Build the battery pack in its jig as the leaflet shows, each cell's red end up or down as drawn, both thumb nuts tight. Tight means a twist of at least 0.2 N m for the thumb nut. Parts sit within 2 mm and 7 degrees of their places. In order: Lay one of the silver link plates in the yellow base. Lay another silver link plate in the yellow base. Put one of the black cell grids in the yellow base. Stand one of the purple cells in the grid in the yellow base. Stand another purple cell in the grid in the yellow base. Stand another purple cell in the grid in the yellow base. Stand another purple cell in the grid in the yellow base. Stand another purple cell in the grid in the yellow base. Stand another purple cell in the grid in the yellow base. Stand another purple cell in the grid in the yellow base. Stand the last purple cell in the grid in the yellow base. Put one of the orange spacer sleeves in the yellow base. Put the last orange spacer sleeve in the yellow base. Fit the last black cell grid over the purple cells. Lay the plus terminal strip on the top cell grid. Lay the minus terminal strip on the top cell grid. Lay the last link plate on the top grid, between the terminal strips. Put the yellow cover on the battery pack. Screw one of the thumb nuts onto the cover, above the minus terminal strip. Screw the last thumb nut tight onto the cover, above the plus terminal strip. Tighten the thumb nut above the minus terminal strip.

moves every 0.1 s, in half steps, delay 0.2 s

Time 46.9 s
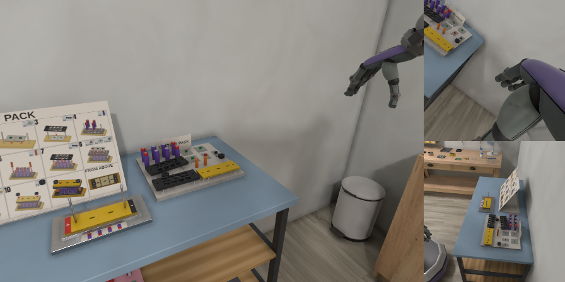C525 R602543410500600500450500586093t515490622i521603619m504605623r487605619l472601598e611502366

hold
R500494500
R500480500e500480500
R499462498e500464500
R499454498e500454500
R499456498e500456500
R500466500e500466500
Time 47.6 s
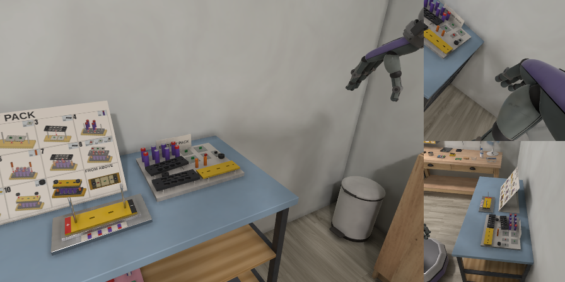C525 R602536410500600500450500586093t515490622i521603619m504605623r487605619l472601598e611495366

R500482500
hold
hold
hold
hold
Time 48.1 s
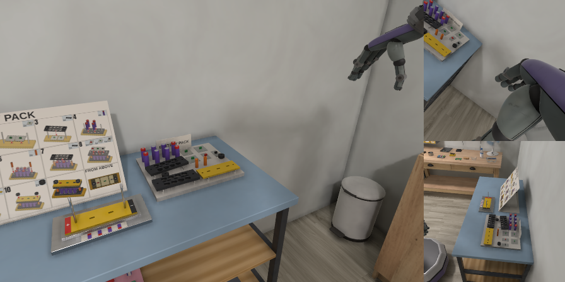C525 R602532410500600500450500586093t515490622i521603619m504605623r487605619l472601598e611491366

B505495500
B515487500
B526478500
B535470500
B541463500
B544460501
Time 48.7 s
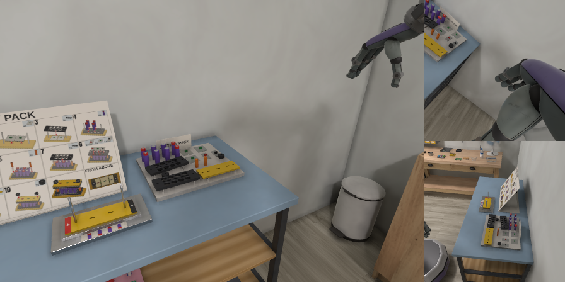C525 R604531420500600500450500586093t515490622i521603619m504605623r487605619l472601598e613491379

B545460501
B543462500
B536469500
B527476500
B516486500
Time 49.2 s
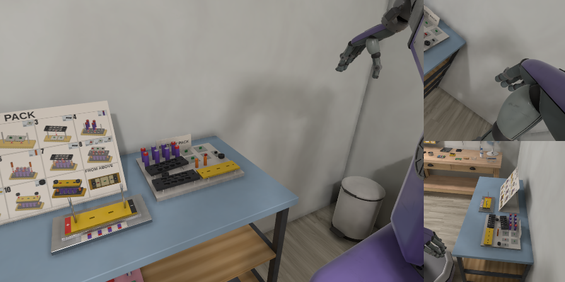C525 R610532450500600500449500586093t515490622i521603619m504605623r487605619l472601598e619491408

hold
hold
hold
hold
hold
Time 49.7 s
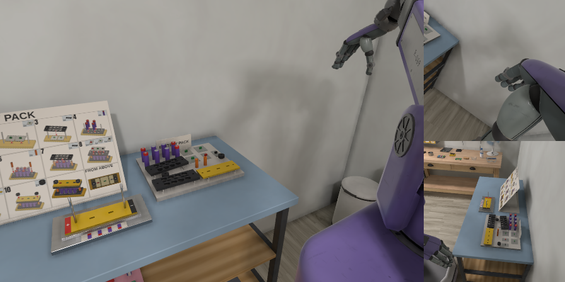C525 R611532457500600500449500586093t515490622i521603619m504605623r487605619l472601598e620491413

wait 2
Ri499500500m500497500
Ri498500500m500484501r500487503l500496502
Ri496500500m500453490r500461499l501477507
Ri495500500m501443474r502436478l506450499
Rm502451465r503443462l509441480
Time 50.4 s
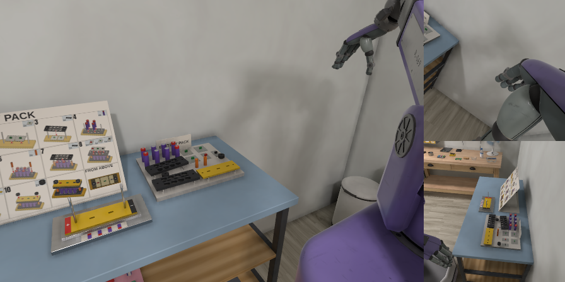C525 R611532457500600500449500586093t515490622i520603619m504595624r487599621l472599600e620491413

Rr503465461l508454468
Rm501490486r502488476l505478474
Rm501497495
Rt500501500i500499500r501499496l502499493
R488508502500496500500t500505500i500496501
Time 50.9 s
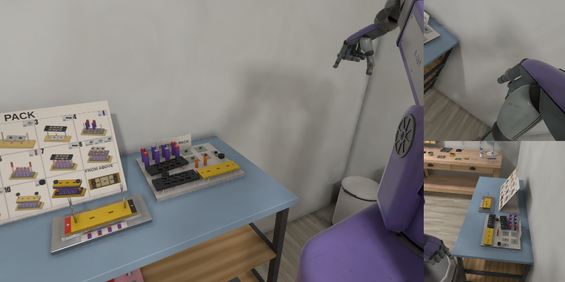C525 R611532457500600500449500586065t515490622i516603619m506537589r491532581l480533576e620491413

R470518507500490500500t500508500i500493502
R445532512502480499500t500510500i500491503
R426542515501472497500t500510499i499491502
R412552518501468497500t500510494i499490495
R405556522502466499500t500512488i500489489
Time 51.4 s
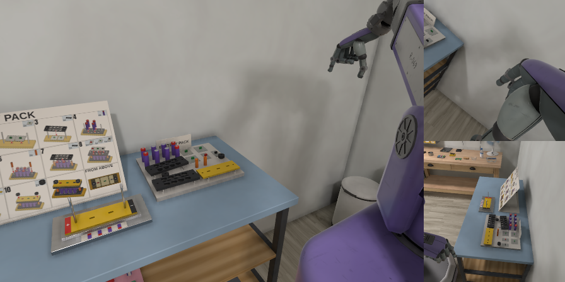C525 R601538459501600500439500579050t515501622i515594621m506537587r492532578l482533571e614496417

R402558521503466501500t500510487i501489484
R404556520502466499500i502491488
R404556520502464499500t501506494i501497493
R403558523504464500500t500502499i500499500m500500499
R405558522504464500500t501508498i501493498m500499497r500499497l501499498
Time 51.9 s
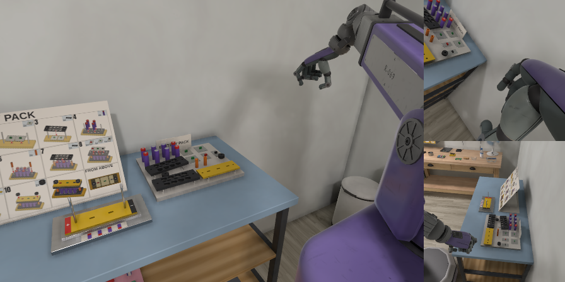C525 R579552465503600502419501559029t515514608i516579606m506537587r492532578l482533571e597508427

R404558520503464501500t500502499i500498500m500500499r500500499l501500500
R402556521503464501500t500505499i500496499m500499499r500499499l501500500
R405556522503466501500t500499499i499503500m500500501r499500501l500500501
R405558522503466501500t500499500i500502500m500500501l500500501
R405558522503466501500
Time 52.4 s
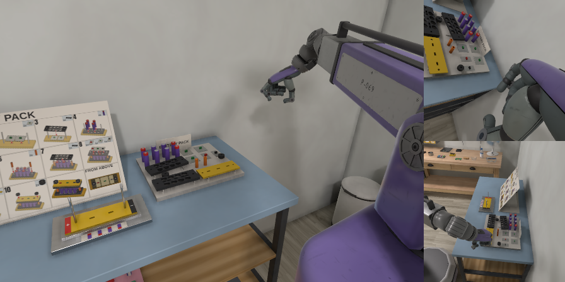C525 R554567471502600505405501531020t516520606i517575605m506536586r492531578l482532570e579520440

R405556522503466501500
R406556519503464501500
R406556519504464503500
R405556522504464503500
R407556521504466503500
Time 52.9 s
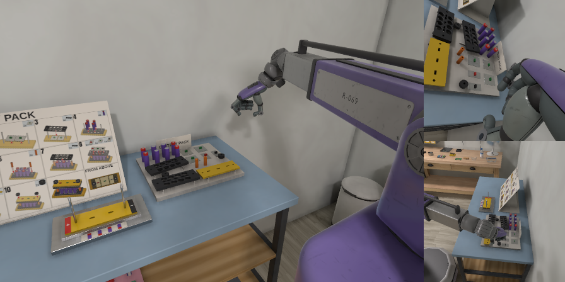C525 R529582476501600507400501499023t516519606i517577605m506536586r491531578l481532570e558533453

R407556521503466501500
R409558520503466501500
R409562522504466503500
R417564520504470503500
R431566515504474503500
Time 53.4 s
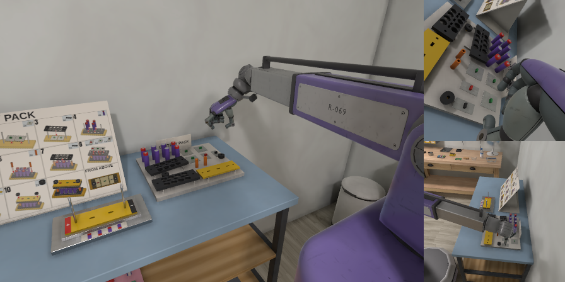C525 R501600483497600509406501465023t516519606i517577605m506536586r491531578l481532570e535547468

R453558510503482501500
R475546504501490502500
R492524502
R499508498
hold
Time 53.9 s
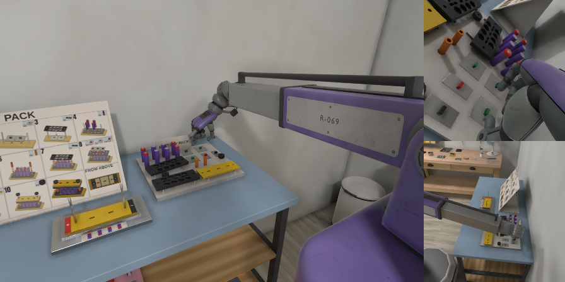C525 R490613486495599510412501452023t516519606i517577605m506536586r491531578l481532570e524559474

hold
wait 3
R504496500
hold
hold
hold
